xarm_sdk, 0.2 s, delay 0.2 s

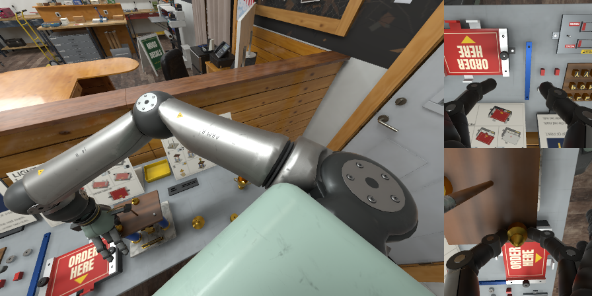R 456 158 195, 0 1 -100, -98 22 1, 21, tips 0 -21 145, 23 88 140, 0 18 147, -23 85 141. L 514 499 262, -1 0 -100, 33 94 0, 55, tips 0 37 144, 23 -102 129, 0 -36 147, -23 -103 129. Base. Camera 117 -46 785, 51 -42 -75, -63 -77 0
right.set_servo_cartesian([456.1, 157.7, 195.0, 179.6, 0.3, -102.6])
right.set_gripper_position(142)
right.move_thumb(0.0, -21.0, 144.8)
right.move_index(23.0, 87.7, 140.0)
right.move_middle(0.0, 17.8, 146.6)
right.move_ring(-23.0, 85.4, 141.4)
left.set_servo_cartesian([513.8, 499.4, 261.8, -179.8, -0.2, 160.5])
left.set_gripper_position(373)
left.move_thumb(0.0, 37.3, 144.5)
left.move_index(23.0, -102.1, 129.3)
left.move_middle(0.0, -35.8, 146.7)
left.move_ring(-23.0, -103.0, 128.6)
base.move(0.0, 0.0, 0.0)

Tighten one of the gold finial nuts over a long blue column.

right.set_servo_cartesian([455.9, 158.6, 195.5, 179.6, -0.2, -156.4])
right.set_gripper_position(45)
right.move_thumb(0.0, -10.5, 141.4)
right.move_index(23.0, 79.2, 145.0)
right.move_middle(0.0, 1.5, 140.6)
right.move_ring(-23.0, 78.4, 144.4)
left.set_servo_cartesian([513.7, 499.6, 261.8, -179.8, -0.2, 160.5])
left.set_gripper_position(376)
left.move_thumb(0.0, 37.7, 144.5)
left.move_index(23.0, -101.4, 129.8)
left.move_middle(0.0, -36.3, 146.7)
left.move_ring(-23.0, -102.4, 128.9)
